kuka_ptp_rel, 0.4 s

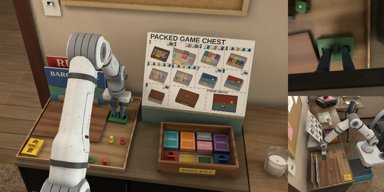R joints 1 42 99 0 39 4, 621 -14 37, 0 0 -100, -9 -100 0, 23. Torso joints 439. Base. Camera -395 -282 1007, 76 12 -64, 15 -99 0

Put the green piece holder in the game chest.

PTP_REL {A1 0.13, A2 0.19, A3 -0.46, A4 0.51, A5 0.67, A6 -0.52}
GRIP(0.0)
